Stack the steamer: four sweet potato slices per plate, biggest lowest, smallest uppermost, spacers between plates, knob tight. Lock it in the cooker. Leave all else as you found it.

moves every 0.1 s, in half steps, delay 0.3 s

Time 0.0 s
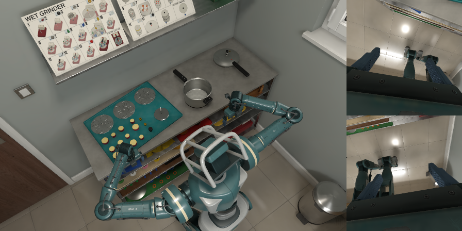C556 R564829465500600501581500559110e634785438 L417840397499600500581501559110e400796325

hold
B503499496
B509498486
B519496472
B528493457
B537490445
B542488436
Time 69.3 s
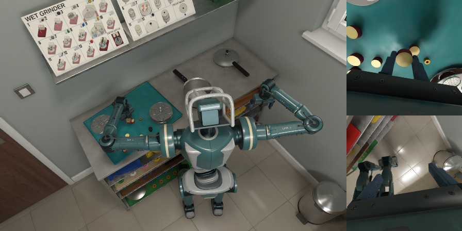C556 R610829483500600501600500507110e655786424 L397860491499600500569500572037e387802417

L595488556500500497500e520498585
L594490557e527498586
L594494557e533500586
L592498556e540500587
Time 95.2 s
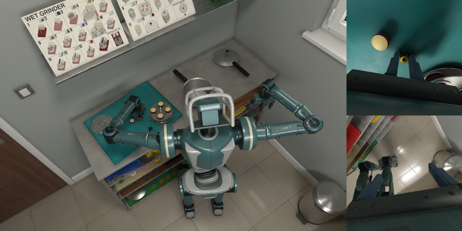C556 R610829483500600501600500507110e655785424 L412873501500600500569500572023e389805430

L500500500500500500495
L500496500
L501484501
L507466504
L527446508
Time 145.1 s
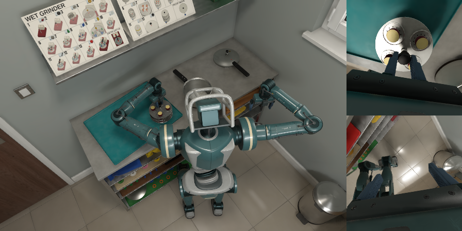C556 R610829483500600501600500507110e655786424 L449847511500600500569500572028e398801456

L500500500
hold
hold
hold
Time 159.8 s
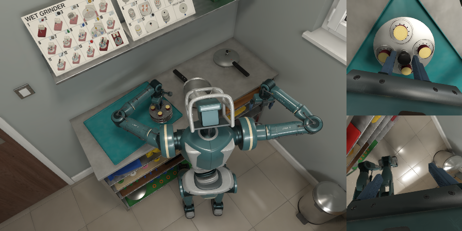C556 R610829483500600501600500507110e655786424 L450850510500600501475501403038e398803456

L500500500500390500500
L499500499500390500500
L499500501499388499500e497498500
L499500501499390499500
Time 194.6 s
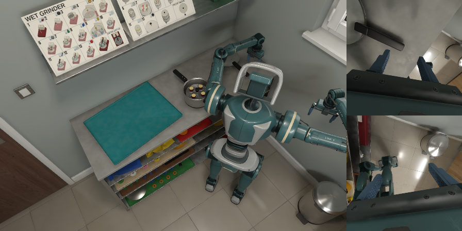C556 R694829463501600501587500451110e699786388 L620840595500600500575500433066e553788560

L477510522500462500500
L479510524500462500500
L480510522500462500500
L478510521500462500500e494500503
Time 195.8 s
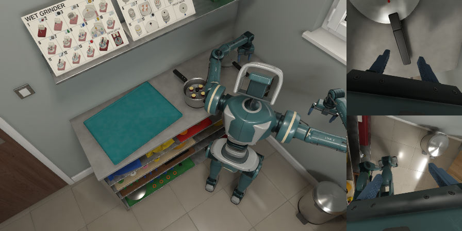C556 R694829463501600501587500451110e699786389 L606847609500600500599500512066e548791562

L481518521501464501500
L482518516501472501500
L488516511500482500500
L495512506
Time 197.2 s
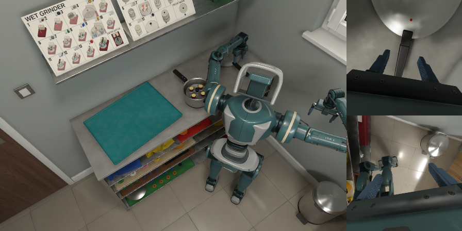C556 R694829463501600501587500451110e699786388 L599854617500600500585500552066e547796563

L501560499
L500546500
L500530500
L501514501500500500500
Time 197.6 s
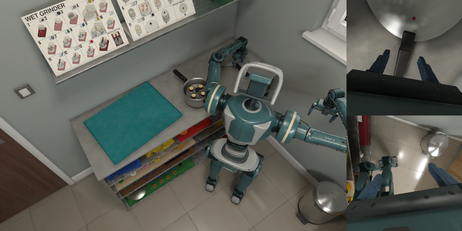C556 R694829463501600501587500451110e699786388 L600865616500600500584500554066e548800563

hold
hold
L499498499500500500460
L500498500500500500460
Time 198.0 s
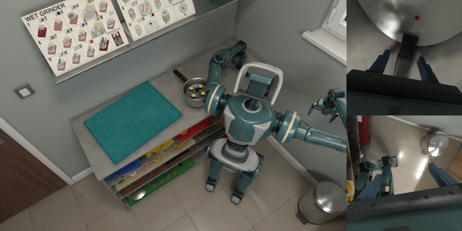C556 R694829463501600501587500451110e699786388 L600872617500600500584500554066e549804563

L500500500500500500460
L501500499500500500460
L500500500500500500460
L500500500500500500460
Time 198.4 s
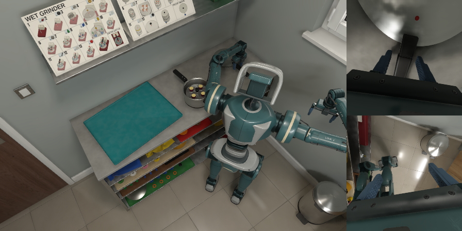C556 R694829463501600501587500451110e699786388 L600872617500600500584500554053e549804563

hold
hold
L500498500
L500482500
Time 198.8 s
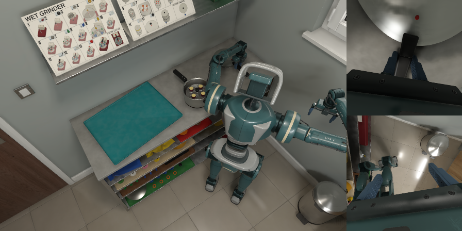C556 R694829463501600501587500451110e699786388 L600872616500600500584500554031e549804563

L496462499500502500500
L475438491503514500500
L455424481506526503500e425446505
L442428475506534503500e414446500
L438442471504536504500e416458494
L436454469506536503500e416470492
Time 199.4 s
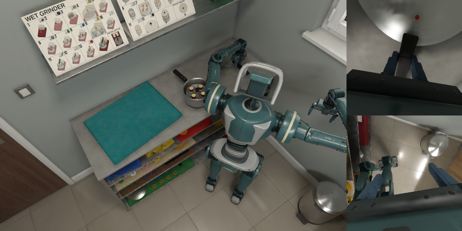C556 R694829463501600501587500451110e699786388 L598865615501600499587500550031e545801563

L438460471506536503500e419476486
L438462471504538501500e424480483
L438464471504538501500
L438466471506536500500
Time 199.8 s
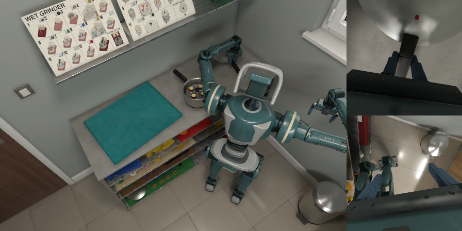C556 R694829463501600501587500451110e699786389 L587854610500600501595500530031e526792562

L439468472506534500500
L436470472506536500500
L439470472506536500500
L438472471506536500500
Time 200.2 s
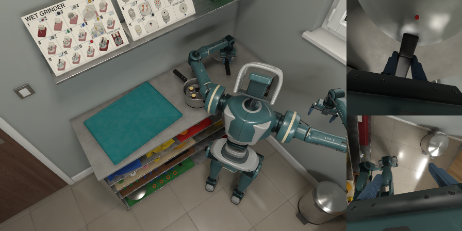C556 R694829463501600501587500451110e699786389 L572846603501600503600499498031e510789558

L439472472506536500500
L439474472507536498500
L440474471507536498500
L439476469506536497500
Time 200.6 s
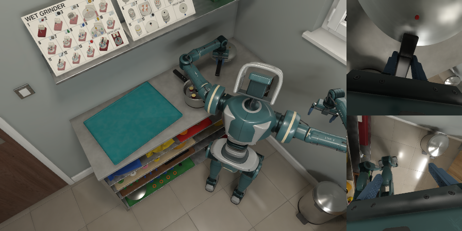C556 R694829463501600501587500451110e699786389 L560842597502600504597499475031e496790551

L439478469506534497500
L439480469506534497500
L439480469504536496500
L439480472504536496500
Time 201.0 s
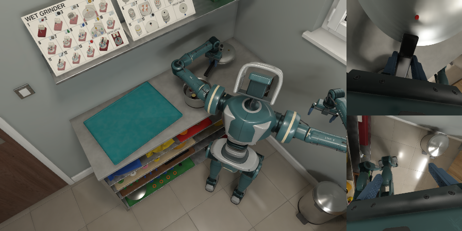C556 R694829463501600501587500451110e699786389 L545836590504600506584500446031e484794543

L440480471503536497500
L440482471504536496500
L439484469504536496500
L439486469504534496500
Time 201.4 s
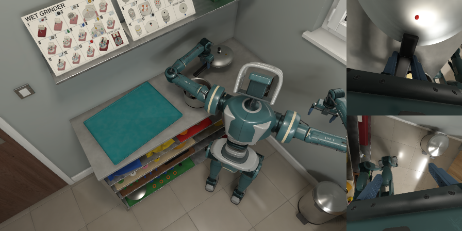C556 R694829463501600501587500451110e699786389 L532833583507600506567499426031e474799533

L439486469504536496500
L439488469503536494500e482536457
L439488469503536494500
L440492468501536496500
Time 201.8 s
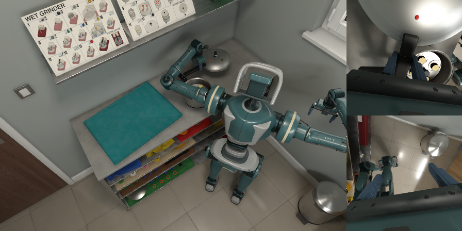C556 R694829463501600501587500451110e699786389 L519830577509599504544500410031e467804523

L439494466500536494500e483514453
L439496469500536494500e482504446
L439500469500534494500e483496444
L439506469500534494500e484492443
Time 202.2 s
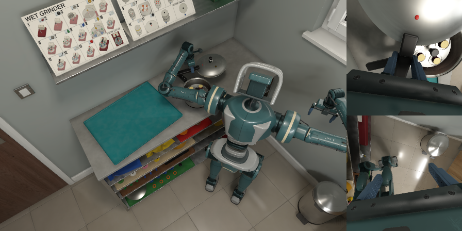C556 R694829463501600501587500451110e699786389 L506828570512599502518500402031e464811514

L440512468500536494500e487492445
L440524468500536494500e488488441
L443536470500532494500e490482437
L461542478498522496500e493480448
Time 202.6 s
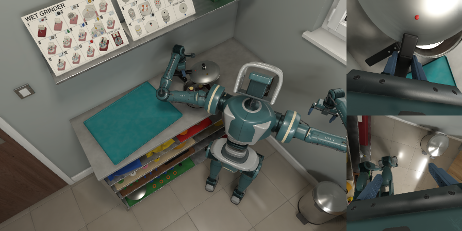C556 R694829463501600501587500451110e699786388 L495829564514599499494500400031e460811502

L481538488498512496500e497482468
L496524496e499488489
hold
hold
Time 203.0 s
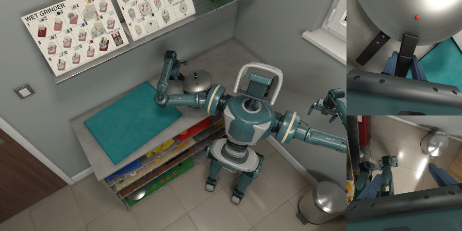C556 R694829463501600501587500451110e699787389 L481837557515599495468500405031e459807490

hold
L501496499500500494500
hold
L501506496499500499500
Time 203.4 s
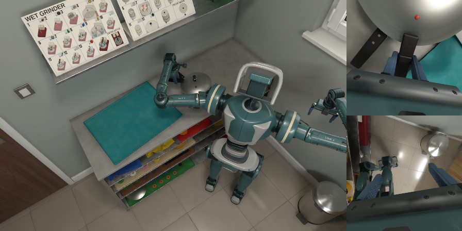C556 R694829463501600501587500451110e699786389 L481840557515599494466500406031e458806488

L501516496500502503500e498486487
L501522496e499484486
L501520496e499486489
L506514497e500494494
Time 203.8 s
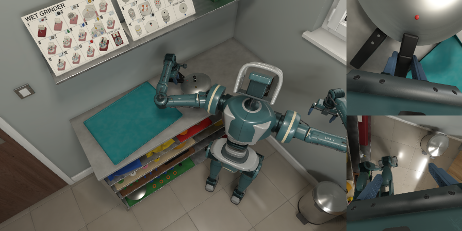C556 R694829463501600501587500451110e699786389 L481841556514599495466500406031e458806488

L510506495e500500497
L512500495
L512498495
L511496497499500499500
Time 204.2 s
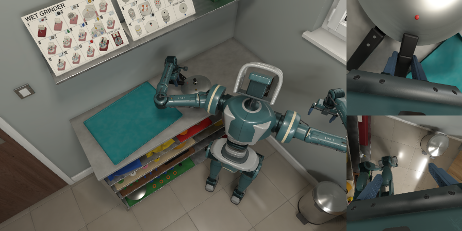C556 R694829463501600501587500451110e699786389 L481846556513599495465500406031e458803486

L508496497501500501500
L508494497502500504500
L508494497502500504500
L508494497500502506500
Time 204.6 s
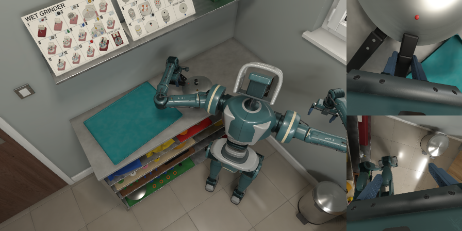C556 R694829463501600501587500451110e699786389 L483846555511599496466500406031e458803485

L507496498502502507500
L506498497502500504500
L506498497500502503500
L501496499
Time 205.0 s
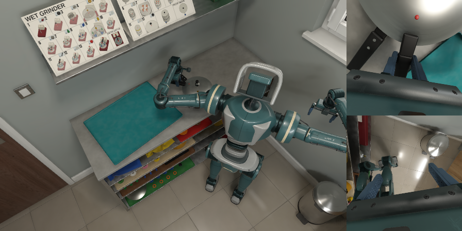C556 R694829463501600501587500451110e699786389 L483845555504600499466500406031e458802485

hold
hold
hold
L505496507500508503500
L508494515500516503500
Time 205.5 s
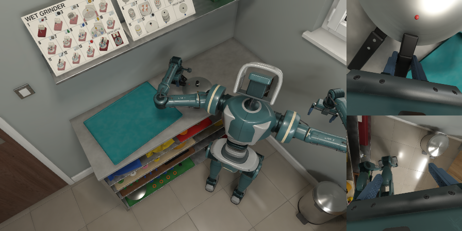C556 R694829463501600501587500451110e699786389 L483846555502600499466500406031e458802485

L512494522500522503500
L515494525501524501500
L512496522501522501500
L511498515503520506540
L506498508503514506540
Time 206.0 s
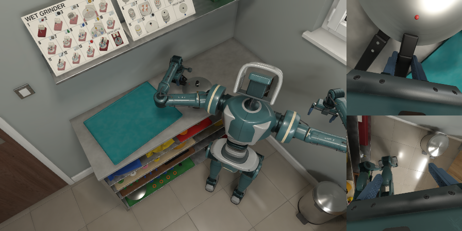C556 R694829463501600501587500451110e699786389 L484846558502600499458500409031e458802488

L503498503502506504540
L499500501501502501540
L499500501500500500540
L499500499500500500540
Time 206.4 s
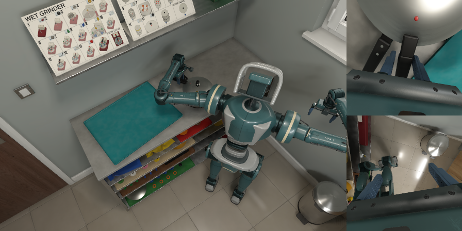C556 R694829463501600501587500451110e699786389 L487845561501600500448500415039e459801492

L500500500500500500539
hold
hold
hold
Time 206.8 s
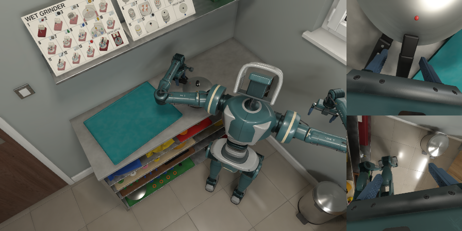C556 R694829463501600501587500451110e699786389 L487845561500600500447500415080e459801492

hold
hold
hold
L499502507500506500500
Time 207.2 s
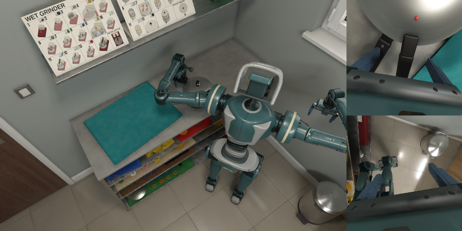C556 R694829463501600501587500451110e699786389 L487845561500600500447500415110e459801492

L501502517500510500500
L503504530500518500500
L503504538500524500500
L502504534500522500500
L501502523500514500500
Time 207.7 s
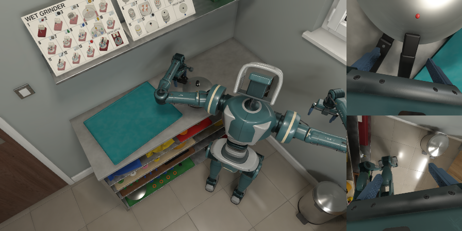C556 R694829463501600501587500451110e699786389 L487845563500600500444500417110e459801494

L501500511500508500500
hold
hold
hold
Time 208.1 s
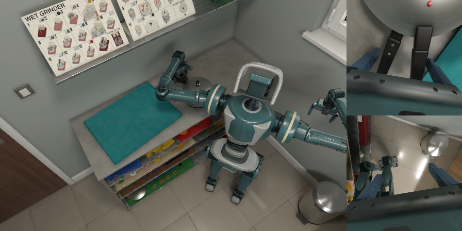C556 R694829463501600501587500451110e699786389 L487846569500600500433500426110e460801500

hold
hold
hold
L499500499
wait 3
L508502494500498500500
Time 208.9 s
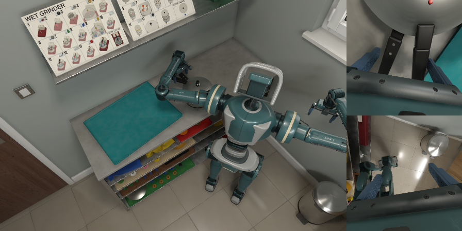C556 R694829463501600501587500451110e699786389 L487846570500600500431500427110e460801501

L514506488500496500500e498508496
L516518485500496500500
L514528488
L507532493500498500500
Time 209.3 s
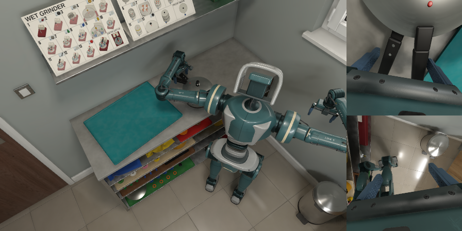C556 R694829463501600501587500451110e699786389 L488846569500600500432500427110e460801500

L501524499
L500514500
hold
hold
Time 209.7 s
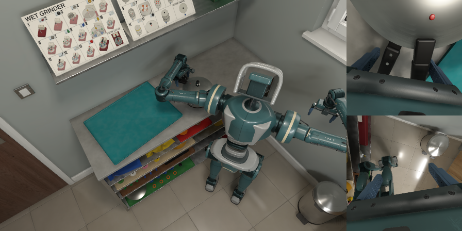C556 R694829463501600501587500451110e699786389 L490852567500600500434500425110e459802499

L500498500500500500460
L500498500500500500460
L500500500500500500460
L500500500500500500460
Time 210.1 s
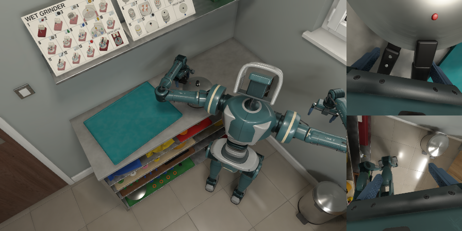C556 R694829463501600501587500451110e699786389 L490853567500600500434500425110e459802498

L500500497499500501460
L500500497499500501460
L500500500500500500460
L500500500500500500460
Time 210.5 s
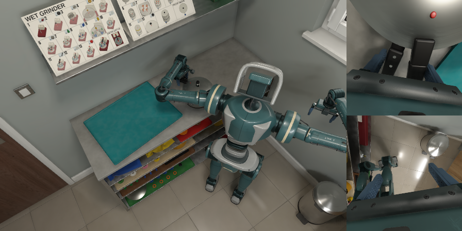C556 R694829463501600501587500451110e699786389 L490853567500600500434500425076e459802498

L499500499499500501466
hold
hold
hold
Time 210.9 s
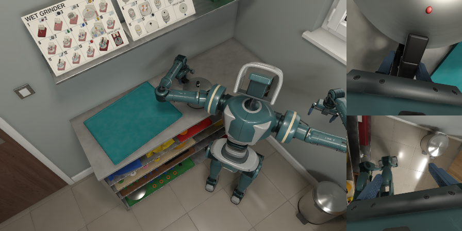C556 R694829463501600501587500451110e699786389 L490853567500600501433501426041e459802498

hold
hold
hold
hold
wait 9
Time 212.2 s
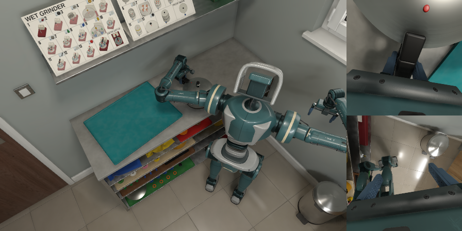C556 R694829463501600501587500451110e699786389 L490853567501600501433501426033e459802498

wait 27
L500500500496496502537
hold
hold
L500500500499500501500
hold
hold
hold
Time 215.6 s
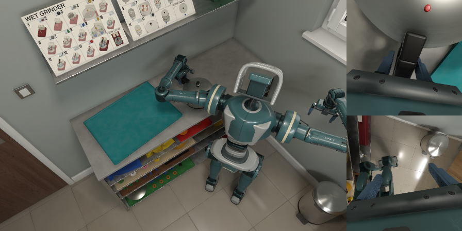C556 R694829463501600501587500451110e699786389 L490853567500600500434500425051e459801498

hold
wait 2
L500486500
L501466501
L503438500
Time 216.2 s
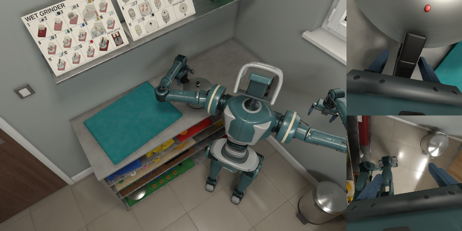C556 R694829463501600501587500451110e699786389 L490853567500600500433500425070e459801498

L506416497
L519408491e505488518
L533410484e505476518
L548416476e507466519
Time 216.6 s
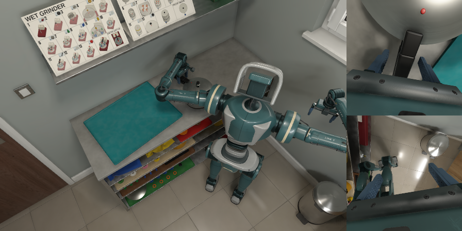C556 R694829463501600501587500451110e699786389 L490848567500600500433500425070e459801499

L558424472e508464521
L564430468e510468525
L562440470e510472525
L548456476e510478522
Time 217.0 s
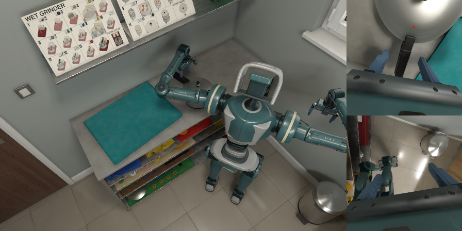C556 R694829463501600501587500451110e699786389 L497827564500600500433500425070e460797503

L535472483e508482515
L518486492
hold
hold
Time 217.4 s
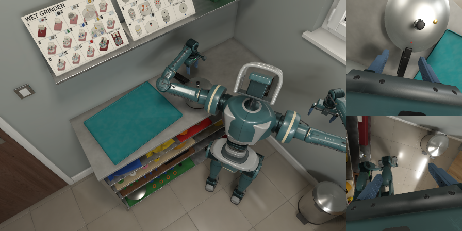C556 R694829463501600501587500451110e699786389 L509814558499600500433500425070e462791508

hold
hold
hold
hold
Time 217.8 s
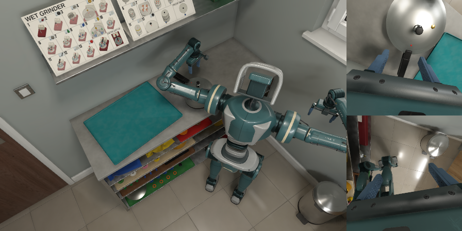C556 R694829463501600501587500451110e699786389 L511812557500600500433500425070e463790509

hold
hold
hold
hold
